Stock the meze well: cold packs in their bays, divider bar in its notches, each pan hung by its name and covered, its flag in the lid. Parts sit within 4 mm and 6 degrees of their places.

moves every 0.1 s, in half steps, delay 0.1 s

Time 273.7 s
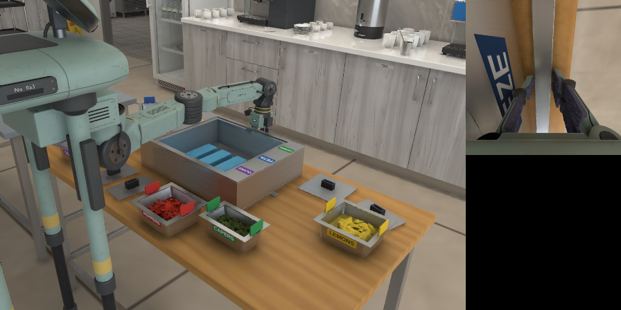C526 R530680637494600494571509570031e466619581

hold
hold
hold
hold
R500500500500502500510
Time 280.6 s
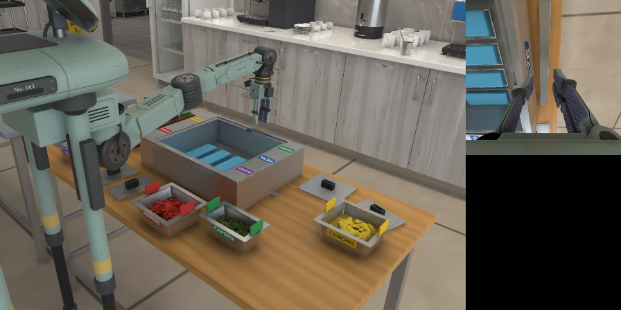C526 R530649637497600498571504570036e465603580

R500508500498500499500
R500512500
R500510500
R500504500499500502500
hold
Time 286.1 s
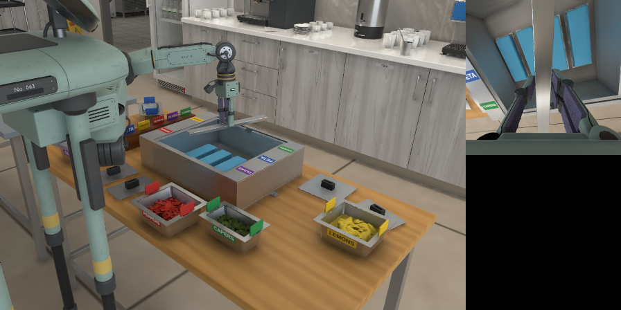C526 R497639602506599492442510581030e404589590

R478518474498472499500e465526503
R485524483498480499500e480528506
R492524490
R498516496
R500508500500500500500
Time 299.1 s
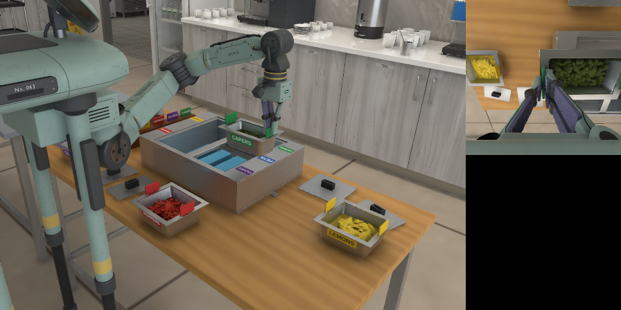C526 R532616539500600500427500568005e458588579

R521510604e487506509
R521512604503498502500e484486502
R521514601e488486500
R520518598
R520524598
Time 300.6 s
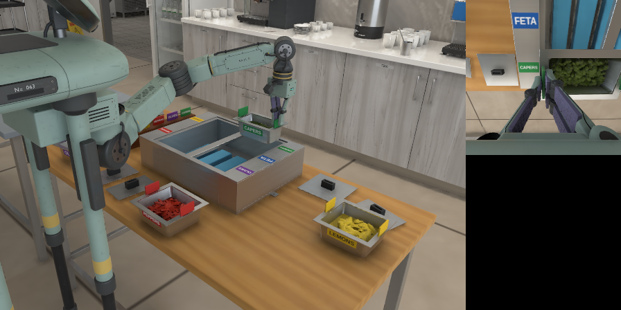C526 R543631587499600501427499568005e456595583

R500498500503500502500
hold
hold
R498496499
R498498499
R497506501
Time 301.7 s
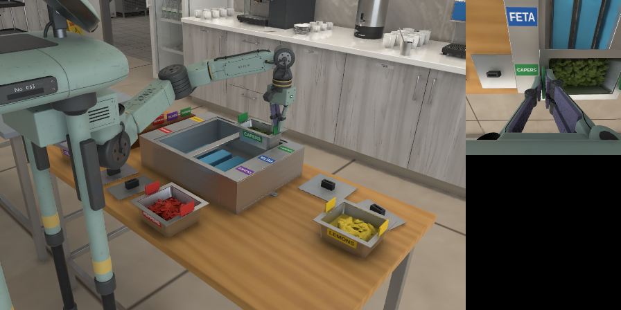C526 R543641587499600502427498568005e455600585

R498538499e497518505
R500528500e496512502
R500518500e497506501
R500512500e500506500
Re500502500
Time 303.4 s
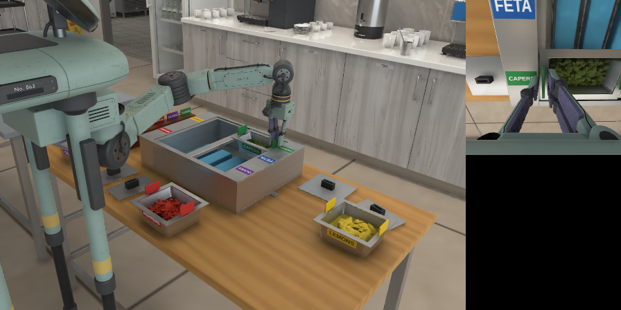C526 R543649587499600502427498568015e454603586

R501452498500500500509
R506456487e510472488
R512466470
R523478446
R533486423
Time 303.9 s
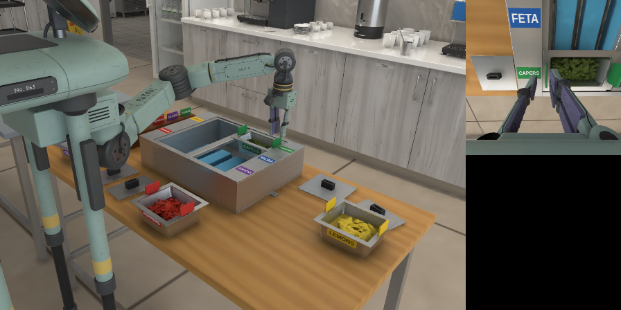C526 R544639584499600502427498568024e456598584

R539494409498500499500e541490474
R543498399
R542504401
R543508397
R542510401e549500460
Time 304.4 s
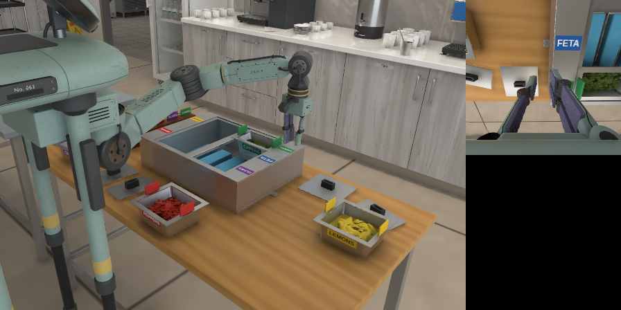C526 R554637560499600501426498568024e468597576

R542512401498500499500e550500456
R542514401e553504451
R543518397498500499500e550508449
R542520401e549508446
R540524404498498499500e548512443
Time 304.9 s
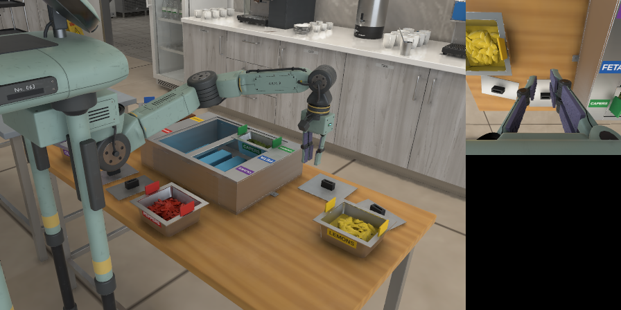C526 R566642529499600501426499568024e485598559

R537526412e543516444
R531528425e534514451
R524532444
R515532462
R506528483499500497500
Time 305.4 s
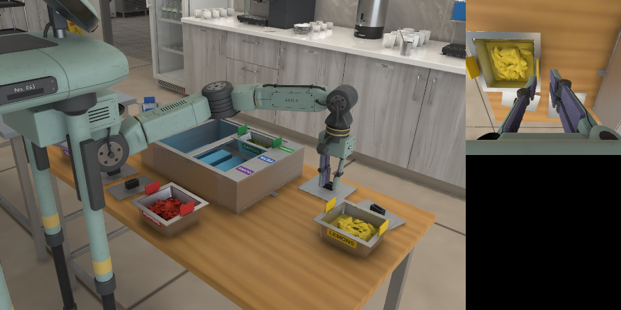C526 R574649509499600500426499567024e494602547

R503520495
hold
R500502500
hold
hold
R500506500499502502500
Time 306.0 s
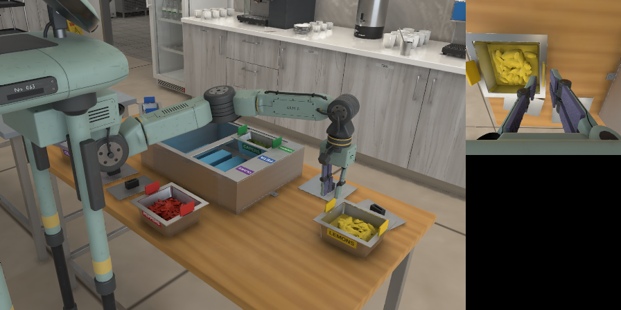C526 R575653508500600500426500567024e494604548

R500516500
R502528501500502500500
R502536501
R500538500
R500532500500500500476
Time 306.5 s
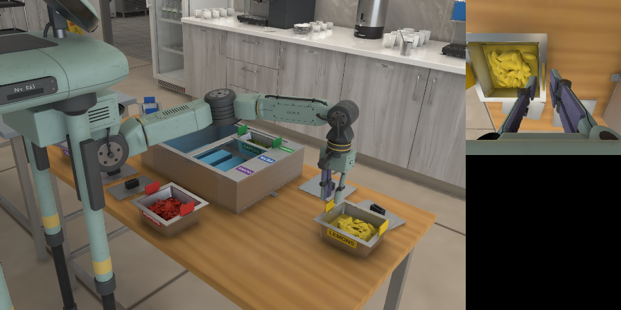C526 R575659508500600500427500568024e494608549

R500522500
R499514502
hold
hold
hold
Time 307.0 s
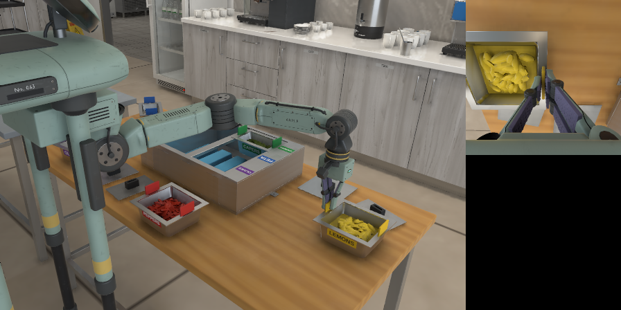C526 R575664508500600500427500568005e494610549

R500492500e502488497
R500482500
R500462500
R499444502
R491422511
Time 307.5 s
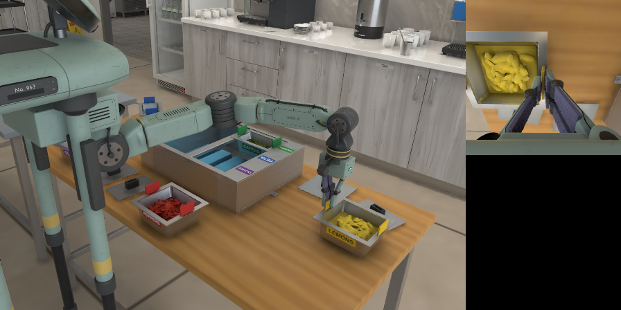C526 R575659508498600501427498568005e495606548

R479414525e479456522
R467414543e465456539
R456418557e455460552
R447428568e448466559
R444436573e441472562
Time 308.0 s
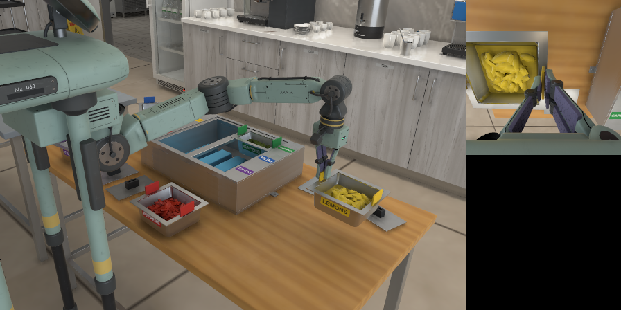C526 R568640517499600501427499568005e488597554

R438446579e436476563
R436452580e432480561
R435458582e429486559
R438462582e428490553
R435468582e424494551
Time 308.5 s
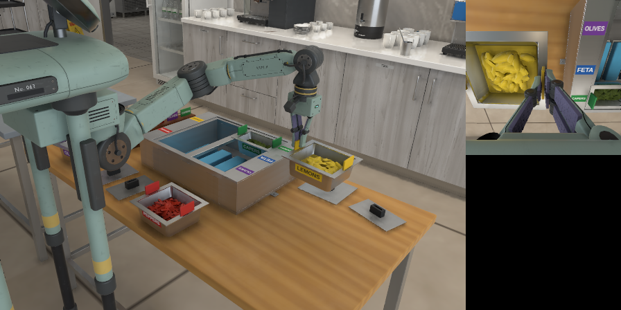C526 R550626541500600501427499568005e468590573

R433472585e424496548
R432474587e421498545
R432476587497500498500e422500540
R436478585e423502534
R435480587e424500530
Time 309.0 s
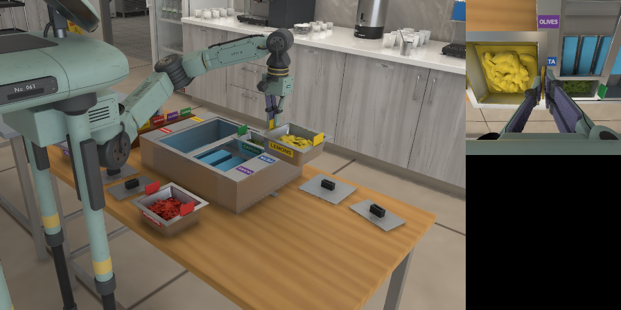C526 R534620562500600500427500568005e452589583

R432484587e413482520
R432486587e416482515
R432486587499498497500e426496515
R432488587e431508515
R432492587e433510512
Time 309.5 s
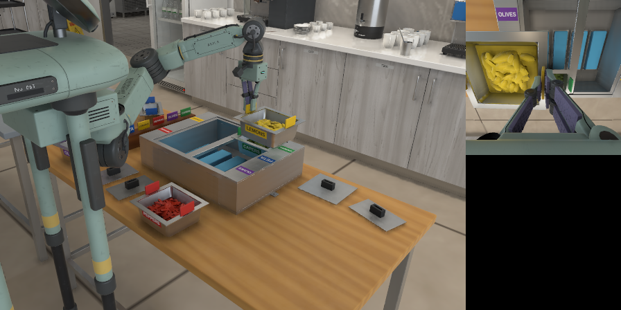C526 R515616588500600500427500568005e428588589

R433492585e440512509
R432494587e440498502
R432496587e441486495
R431498589e448490495
R433502585498500496500e457508501
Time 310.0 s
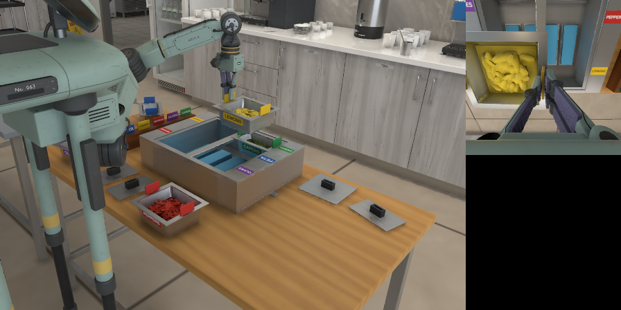C526 R498616610500600500427500568005e416587590

R434508584e463516502
R435510582e470512502
R440512578e476512501
R451516566e482516503
R463526547e483518504
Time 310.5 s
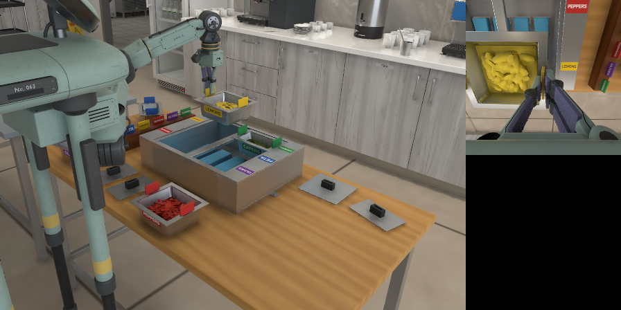C526 R479619635500600499427501568005e407590591

R475532531
R488538516
R497540505
R501532498
R501518498
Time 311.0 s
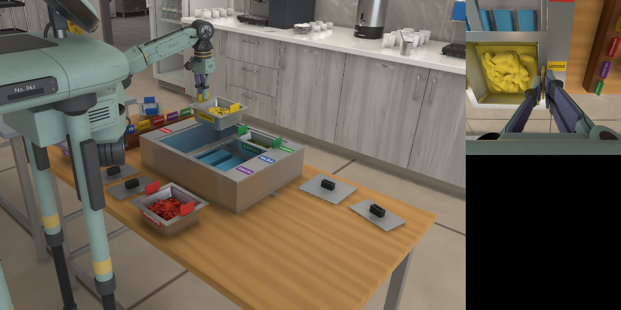C526 R475630641500600500427500568005e403596592

hold
R501498498496500495500
hold
hold
hold
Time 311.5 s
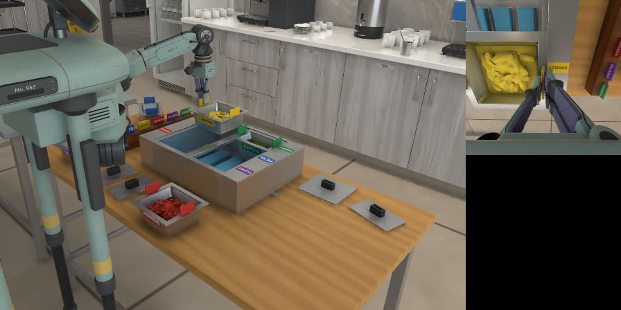C526 R475632641501600499427502568005e403597593

hold
hold
R499494497498500496500
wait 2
R498496499
hold
R498498499
R498504499
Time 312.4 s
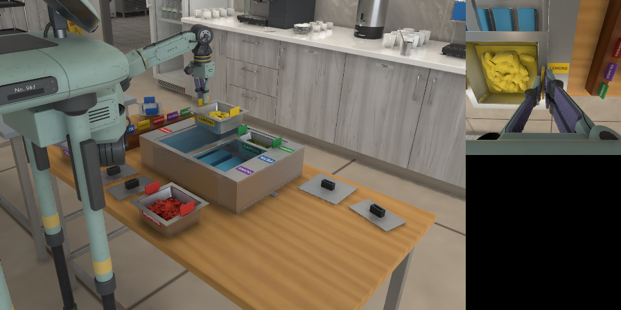C526 R475632641502600499427502568005e402597593

R498516499
R498534499497500498500e491516503
R500550500e489520502
R501552498
R499546497
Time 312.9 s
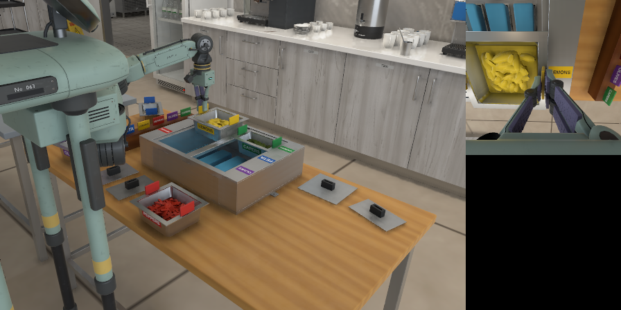C526 R475643641501600499427502568005e400602593

R500536500
R499528502
R501516498
R499508497
hold
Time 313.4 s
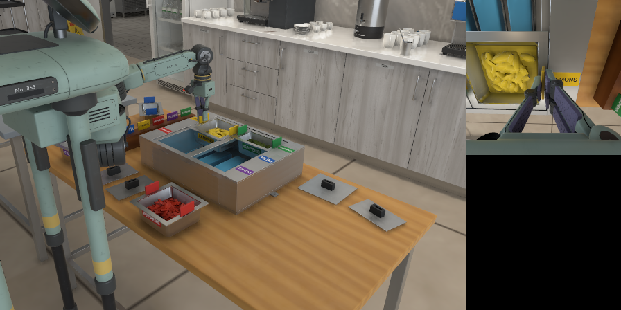C526 R475650640502600498427503568005e399607594

hold
R500496500
hold
R500500500502500501510
R500500500502500501509
hold
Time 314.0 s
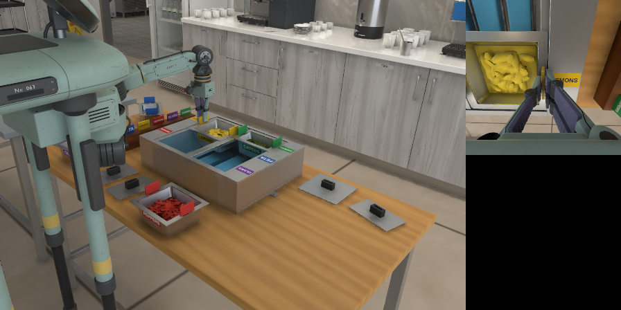C526 R475650641501600499427502568005e399607594

hold
hold
hold
hold
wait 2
R500492500
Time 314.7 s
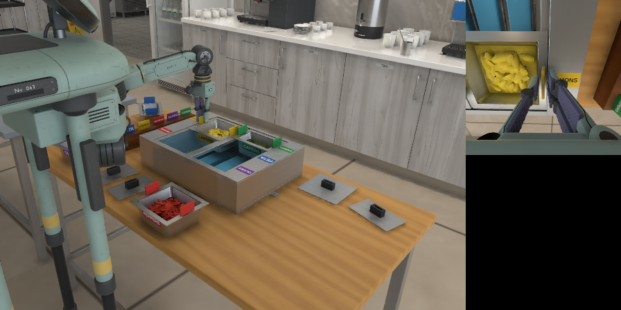C526 R475650641501600499427502568015e399607594

R500480500
R500464500
R500454500
R501454498e508470495
R501458498
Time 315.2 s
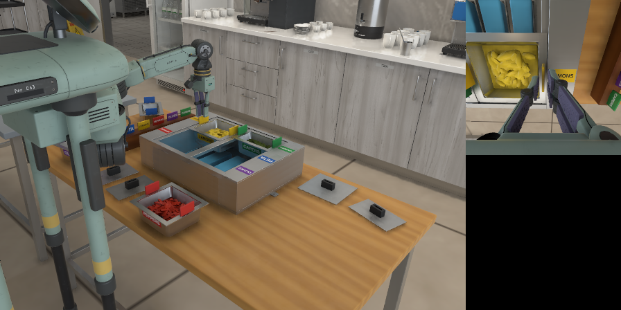C526 R474642641501600499427502568015e400602593

R500472500
R500484500
R500494500
hold
hold
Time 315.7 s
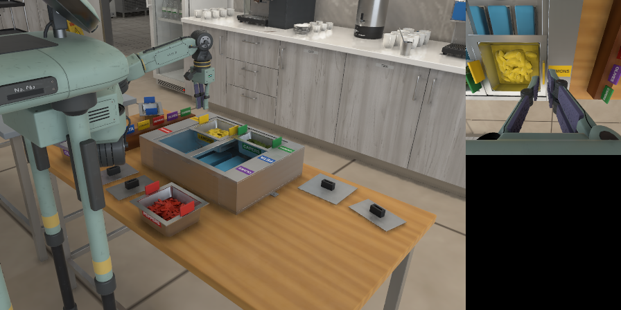C526 R475637641501600499427502568015e401599593

R500500500
hold
B499504500
B499511500
B498519500
B498526500
B497531500
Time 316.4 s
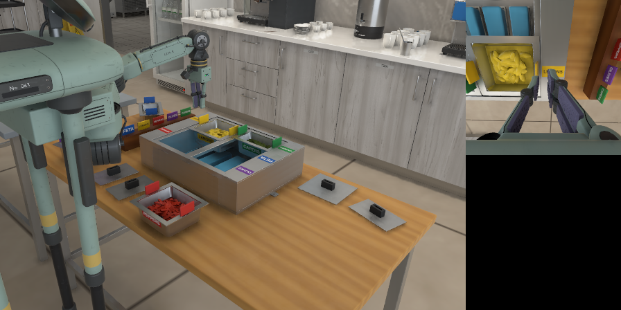C526 R469637645501600499427502568015e395599597

B497535500
B496538500
B496539500
B497538500
B497535500
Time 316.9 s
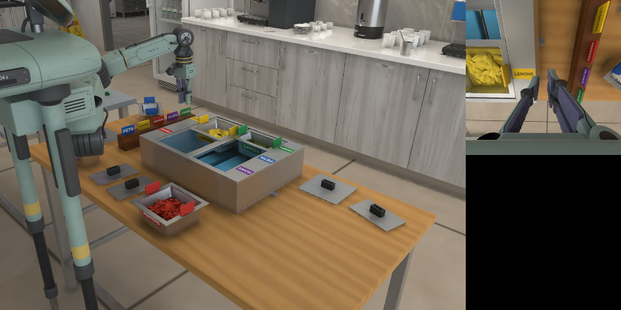C526 R453637657501600499427502568015e379599610

B497531499
B498524499
B499518500
B499510500
hold
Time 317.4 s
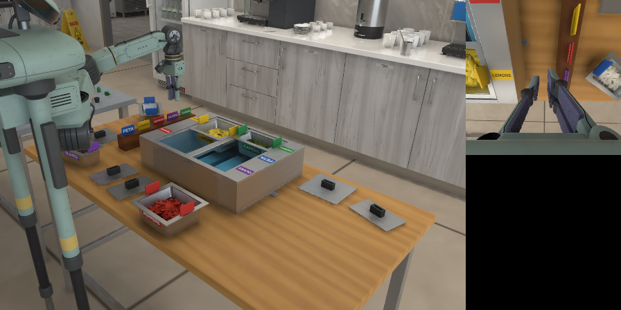C526 R444637665502600498427502568015e371599617

hold
hold
hold
hold
hold
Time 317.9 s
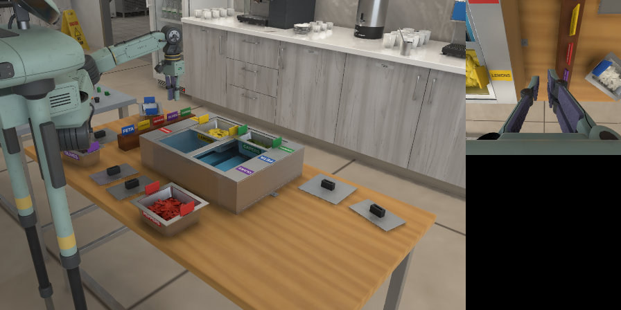C526 R444637664501600499427502568015e370599617

R494504506500504500509
R486510515500508500500
R470514528500516500500
R457518541502524501500
R441520555502530501500
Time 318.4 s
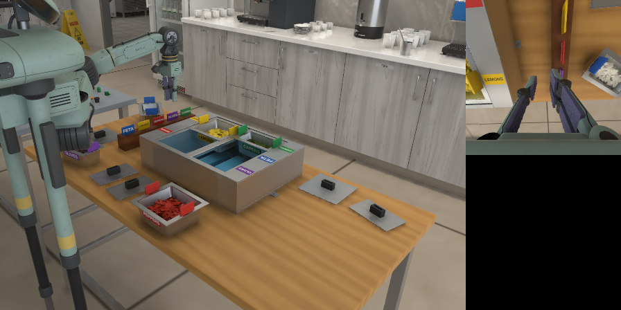C526 R439639669501600498433502574024e369601617

R429520566502538501500e485506497
R426518571502540501500e491502496
R426516571502542501500e498506499
R433522564502538501500e505510503
R443528556503532502500e505512503
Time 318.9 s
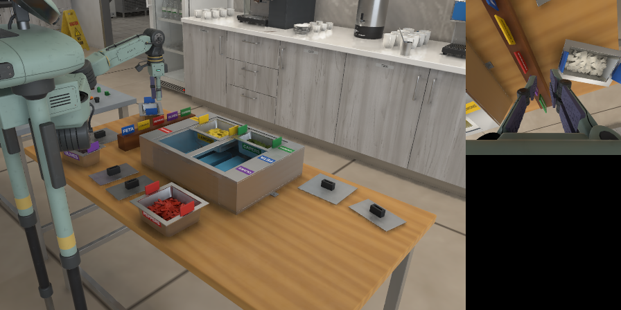C526 R419645689500600499466501594024e367604618

R462532537503522502500e501514503
R476536523502514501500
R488532511
R498520503
hold
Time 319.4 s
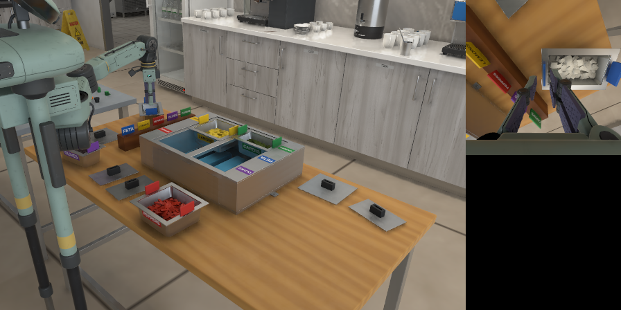C526 R413653694500600499478501597024e368607618

hold
R502500501
hold
R500502500
R500508500
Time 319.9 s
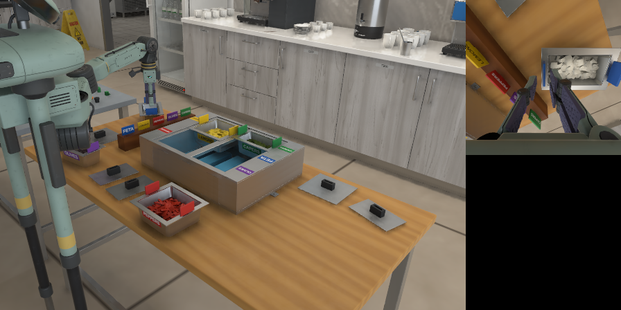C526 R413653694500600500478500597024e367608618

R499514502501500498500
R499526502
R499534502
R499536502
R500530500500500500476
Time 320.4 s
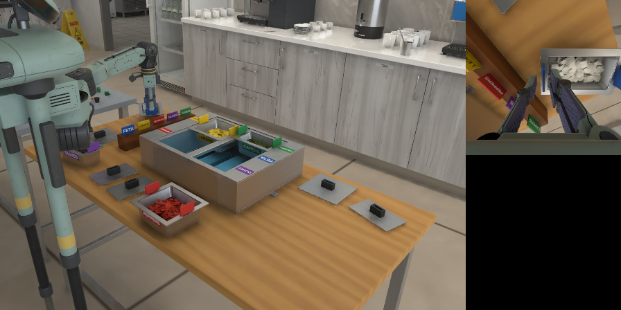C526 R413660695500600500478500597024e366612618

R500520500
R500514500
hold
hold
hold
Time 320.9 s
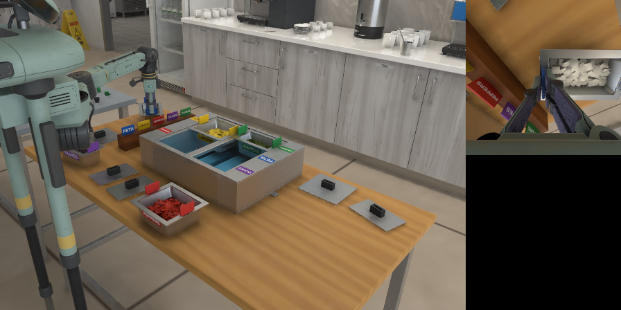C526 R413664695500600500478500597005e365614618

hold
hold
hold
R501500503
hold
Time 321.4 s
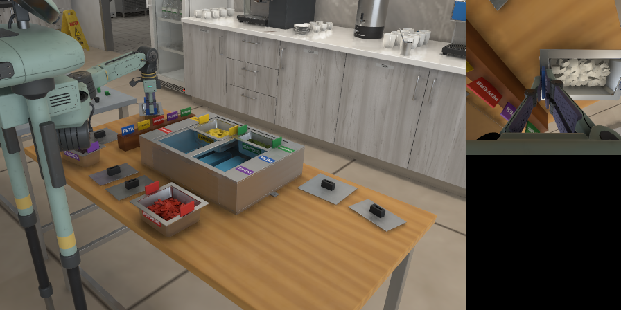C526 R413664695500600500477500597005e366614619

hold
hold
R500492500
R500482500
R501466498e502474497
R505450496e506470499
